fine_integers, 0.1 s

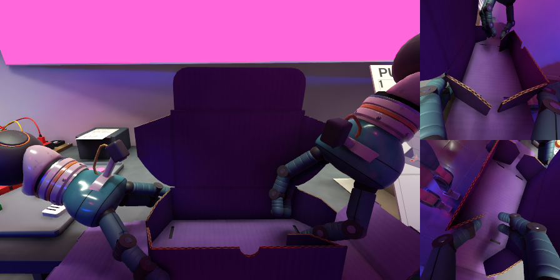R 434 -117 61, 0 53 -85, 85 45 28, 28, tips 0 -23 145, 12 22 147, -12 22 147. L 447 52 35, -2 -89 -46, -100 -1 8, 126, tips 0 84 140, 12 -72 146, -12 -66 146. Base. Head 0 17. Camera 201 0 245, 96 0 -30, 0 -100 0
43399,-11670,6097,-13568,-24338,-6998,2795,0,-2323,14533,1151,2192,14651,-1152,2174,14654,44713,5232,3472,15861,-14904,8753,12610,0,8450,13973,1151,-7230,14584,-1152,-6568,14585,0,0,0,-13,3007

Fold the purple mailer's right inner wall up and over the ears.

43304,-11763,6102,-13649,-24235,-7117,2752,0,-2315,14508,1152,2291,14634,-1151,2208,14663,44760,5125,3477,15925,-14857,8796,12150,0,7494,14450,1152,-7239,14627,-1152,-5015,14858,-6,8,0,-15,3007
